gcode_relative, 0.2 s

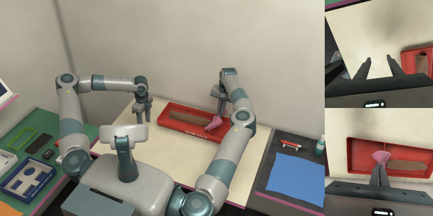R 802 -87 124, 0 9 -100, 1 100 9, 4. L 595 258 102, 0 0 -100, 100 -5 0, 60. Base. Camera -528 -452 1329, 67 36 -65, 44 -90 -4

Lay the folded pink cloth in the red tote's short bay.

T1 G91 G1 X0.5 Y-28.4 Z-21.3 A5.2 B0.6 C0.1 S0.0
